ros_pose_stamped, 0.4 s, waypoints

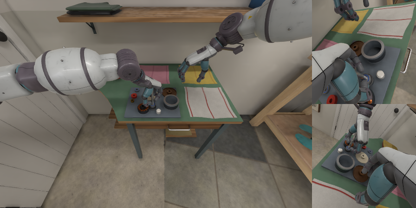R 753 -186 882, 0 0 -100, 9 100 0, 60, tips 21 18 153, 30 98 155, 6 98 154. L 663 20 795, -17 4 -98, -75 64 15, 15, tips 25 -32 134, 26 -81 136, 8 -55 81. Base. Head 0 48. Camera 254 0 1236, 67 0 -74, 0 -100 0
right_pose: {position: {x: 0.7534, y: -0.1865, z: 0.8817}, orientation: {x: -0.047, y: -0.999, z: 0.001, w: 0.002}}
right_gripper: {position: 0.0600}
right_thumb: {thumb_x: 0.0214, thumb_y: 0.0178, thumb_z: 0.1532}
right_index: {index_x: 0.0296, index_y: 0.0982, index_z: 0.1545}
right_middle: {middle_x: 0.0061, middle_y: 0.0982, middle_z: 0.1542}
left_pose: {position: {x: 0.6629, y: 0.0197, z: 0.7954}, orientation: {x: 0.422, y: -0.902, z: -0.053, w: 0.069}}
left_gripper: {position: 0.0155}
left_thumb: {thumb_x: 0.0251, thumb_y: -0.0323, thumb_z: 0.1335}
left_index: {index_x: 0.0259, index_y: -0.0814, index_z: 0.1357}
left_middle: {middle_x: 0.0084, middle_y: -0.0550, middle_z: 0.0813}
base: {forward: 0.0000, left: 0.0000, turn_left: 0.000}
head: {pan: 0.001, tilt: 0.838}

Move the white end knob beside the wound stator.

right_pose: {position: {x: 0.7529, y: -0.1869, z: 0.8814}, orientation: {x: -0.047, y: -0.999, z: 0.001, w: 0.002}}
right_gripper: {position: 0.0606}
right_thumb: {thumb_x: 0.0206, thumb_y: 0.0168, thumb_z: 0.1533}
right_index: {index_x: 0.0296, index_y: 0.0992, index_z: 0.1550}
right_middle: {middle_x: 0.0060, middle_y: 0.0991, middle_z: 0.1544}
left_pose: {position: {x: 0.6629, y: 0.0197, z: 0.7958}, orientation: {x: 0.423, y: -0.903, z: -0.054, w: 0.063}}
left_gripper: {position: 0.0251}
left_thumb: {thumb_x: 0.0244, thumb_y: -0.0265, thumb_z: 0.1335}
left_index: {index_x: 0.0249, index_y: -0.0894, index_z: 0.1347}
left_middle: {middle_x: 0.0084, middle_y: -0.0540, middle_z: 0.0923}
base: {forward: 0.0004, left: -0.0002, turn_left: 0.000}
head: {pan: -0.001, tilt: 0.838}
